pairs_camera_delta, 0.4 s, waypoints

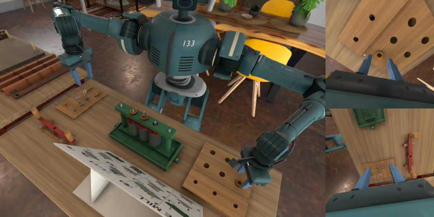R -323 -125 727, -5 70 71, -52 59 -61, 51. L 286 247 627, -5 70 71, 4 -71 70, 44. Base. Camera 1475, 5 -70 -72

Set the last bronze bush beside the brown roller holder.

L: position x=-1 y=+24 z=+23 rotation rx=-0.1 ry=+0.0 rz=-0.1 | base forward=+0 left=+0 turn_left=+0.0
